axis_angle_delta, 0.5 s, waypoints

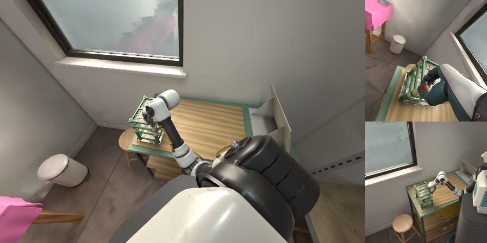R 462 -185 238, 3 4 -100, 93 36 5, 11, tips 16 34 123, 24 60 125, 5 59 124, -10 43 56, -22 42 50. Base. Head -40 52. Camera 48 -51 754, 48 -40 -78, -64 -77 0

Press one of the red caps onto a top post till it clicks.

position: -0.1 -0.2 1.3; rotation: 0.02 1.00 0.01 0.7; gripper: 1.8; thumb: 0.0 -0.5 0.0; index: 0.0 0.4 0.0; middle: 0.0 0.4 0.0; ring: -0.1 -0.1 0.0; little: 0.1 0.0 0.1
base: 0.0 0.0 0.0
